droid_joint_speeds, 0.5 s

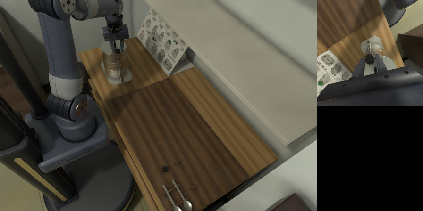R joints -38 19 95 0 65 -38, 363 242 213, 0 1 -100, -97 24 0, 33. Torso joints 453. Base. Camera 69 -564 907, 35 48 -80, 86 -51 7

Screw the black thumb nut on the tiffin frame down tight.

[0.00, 0.01, -0.01, 0.00, 0.02, -2.05, 0.70, 0.000, 0.000, 0.000, 0.000]
